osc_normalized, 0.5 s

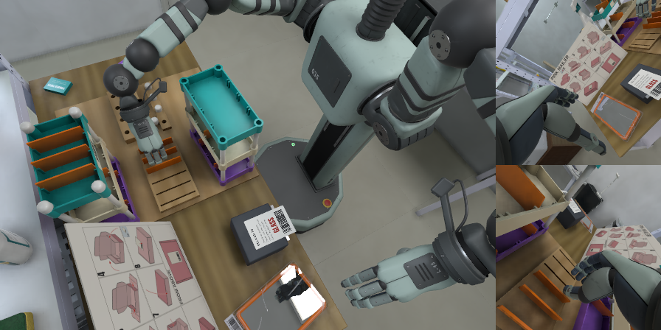R 598 -10 915, -1 -1 -100, -6 100 -1, 21, tips 13 22 105, 18 56 105, 4 55 105, -10 56 102. L 341 447 1118, 0 0 -100, -100 0 0, 81, tips 13 10 103, 18 -89 104, 3 -89 105, -11 -90 102. Base. Camera 575 385 1576, -24 -37 -90, -91 41 8

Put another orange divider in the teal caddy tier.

[-0.004, -0.002, -0.216, 0.000, 0.000, 0.000, 0.49, 0.000, 0.000, 0.000, 0.000, 0.000, 0.000, 0.000, 0.000, 0.000, 0.000, 0.000, 0.000, 0.000, 0.000, 0.000, 0.000, 0.000, 0.000, -1.00, 0.000, 0.000, 0.000, 0.000, 0.000, 0.000, 0.000, 0.000, 0.000, 0.000, 0.000, 0.000, 0.000, 0.000, 0.000]
